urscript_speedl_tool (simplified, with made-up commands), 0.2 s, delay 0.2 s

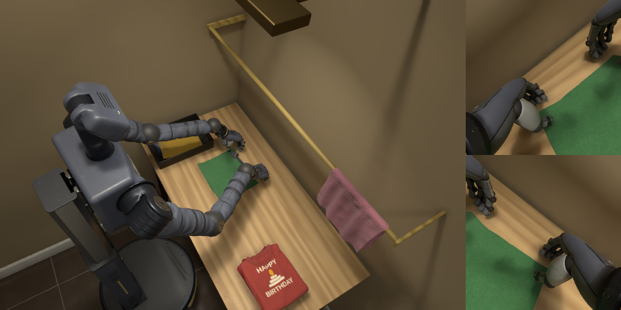R 170 1420 912, -7 99 10, 80 0 60, 35, tips 15 22 124, 21 72 125, 4 72 125, -12 72 122, -28 75 110. L 73 1420 1073, 5 99 -11, -93 1 -36, 35, tips 15 -22 124, 21 -72 125, 4 -72 125, -13 -73 121, -28 -74 109. Base. Camera 2248, 3 81 59, 100 -4 0

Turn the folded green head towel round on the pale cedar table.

right: speedl(in_tool([0.004, 0.004, -0.037, 0.00, 0.00, 0.00]), a=5)
right: rq_move(159)
right: set_thumb([0.000, 0.000, 0.000])
right: set_index([0.000, 0.000, 0.000])
right: set_middle([0.000, 0.000, 0.000])
right: set_ring([0.000, 0.000, 0.000])
right: set_little([0.000, 0.000, 0.000])
left: speedl(in_tool([0.003, -0.006, -0.037, -0.02, -0.01, -0.01]), a=5)
left: rq_move(159)
left: set_thumb([0.000, 0.000, 0.000])
left: set_index([0.000, 0.000, 0.000])
left: set_middle([0.000, 0.000, 0.000])
left: set_ring([0.000, 0.000, 0.000])
left: set_little([0.000, 0.000, 0.000])
set_base([0.000, 0.000, 0.00])
